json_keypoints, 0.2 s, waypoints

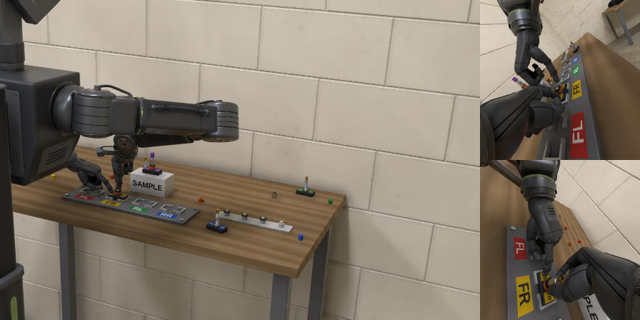R 402 -59 917, 0 0 -100, 74 67 0, 8, tips 14 25 105, 13 54 105, 5 38 59, -8 34 52, -18 34 47. L 390 16 877, 9 -20 -97, -41 88 -22, 0, tips 27 -65 79, 24 -92 102, 5 -34 54, -9 -32 49, -19 -31 46. Base. Camera -1048 -973 1567, 89 33 -31, 37 -93 5
{"right": {"points": [402.0, -58.1, 1037.2, 391.9, -68.1, 917.3, 412.6, -49.3, 917.2], "thumb": [13.5, 25.4, 105.1], "index": [12.6, 54.2, 105.4], "middle": [5.3, 37.7, 58.6], "ring": [-8.4, 34.5, 52.0], "little": [-17.7, 33.7, 47.4]}, "left": {"points": [378.5, 40.3, 993.7, 385.4, 24.6, 874.5, 393.7, 7.0, 879.0], "thumb": [27.3, -65.2, 79.5], "index": [23.8, -92.4, 102.1], "middle": [4.7, -33.9, 54.0], "ring": [-8.6, -31.6, 49.2], "little": [-18.7, -31.2, 45.5]}, "base": [0.0, 0.0, 0.000]}

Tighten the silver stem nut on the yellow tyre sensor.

{"right": {"points": [402.5, -58.3, 1037.0, 393.2, -67.6, 917.1, 412.3, -50.2, 917.0], "thumb": [3.3, 28.0, 105.1], "index": [22.4, 52.2, 105.4], "middle": [5.3, 37.6, 57.8], "ring": [-8.5, 34.5, 51.4], "little": [-17.6, 33.7, 47.1]}, "left": {"points": [379.4, 39.3, 990.7, 385.8, 25.4, 871.2, 394.1, 7.7, 875.4], "thumb": [27.2, -65.1, 79.4], "index": [23.3, -85.8, 104.5], "middle": [4.7, -33.3, 54.0], "ring": [-8.7, -31.6, 49.2], "little": [-18.5, -31.3, 45.4]}, "base": [0.1, -0.1, 0.000]}
